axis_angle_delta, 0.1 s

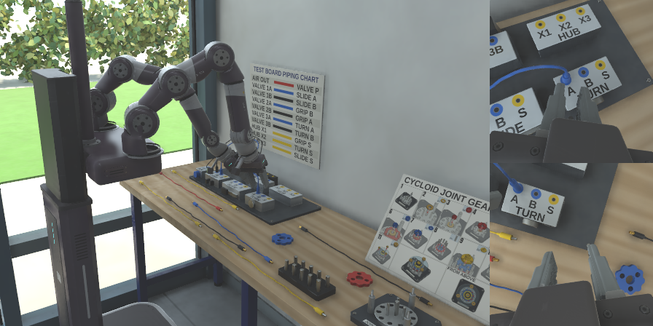R 462 -290 893, 42 7 -91, 44 -89 13, 43. L 517 -145 856, 57 -34 -75, -56 -83 -4, 19. Base. Camera -550 -1593 1517, 56 77 -31, 81 -59 1

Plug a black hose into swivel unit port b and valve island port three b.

right position: -1.2 -1.0 -0.5; rotation: -0.60 0.57 0.56 14.1; gripper: 4.6
left position: -1.2 0.5 0.4; rotation: 0.41 -0.04 -0.91 13.5
